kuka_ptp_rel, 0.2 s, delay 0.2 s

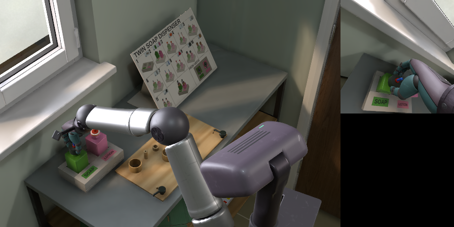R joints 24 38 11 77 -21 30 22, 679 -187 141, 0 1 -100, 91 -41 -1, 32, tips 15 23 124, 24 69 125, 7 70 125, -10 43 56, -22 42 50. Torso joints 607. Base. Camera -155 716 1354, 34 -66 -67, -89 -45 -1

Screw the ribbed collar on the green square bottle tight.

PTP_REL {A1 -6.46, A2 2.45, A3 -6.52, A4 -3.29, A5 -2.60, A6 7.86, A7 16.76}
GRIP(17.3)
SET_torso({t1 1.1})
